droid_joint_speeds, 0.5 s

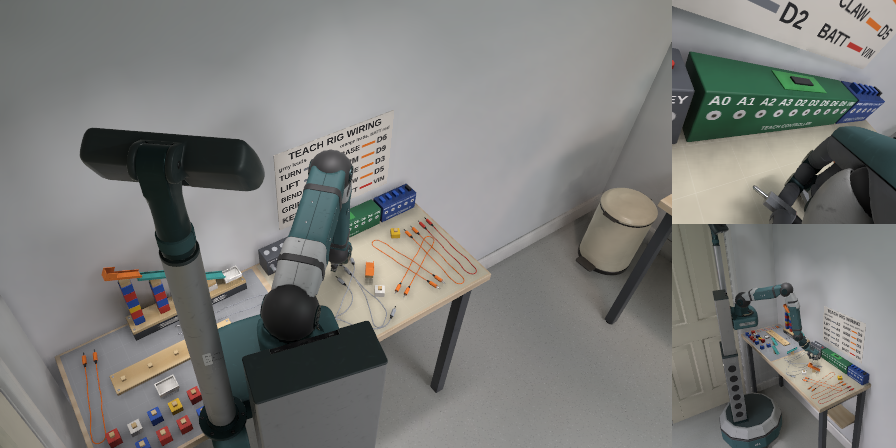R joints 33 69 105 -30 13, 511 -267 33, 8 11 -99, 73 -69 -1, 0, tips 17 35 105, 19 56 108, 6 44 63. Torso joints 796. Base. Camera -613 160 1449, 66 -24 -71, -34 -94 1

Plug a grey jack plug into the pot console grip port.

[-0.13, -0.27, 0.03, 0.77, 0.80, 1.00, 0.002, 0.013, -0.007, 0.001, -0.014, -0.009, 0.000, 0.000, 0.000, 0.000, 0.000, 0.000, 0.000]
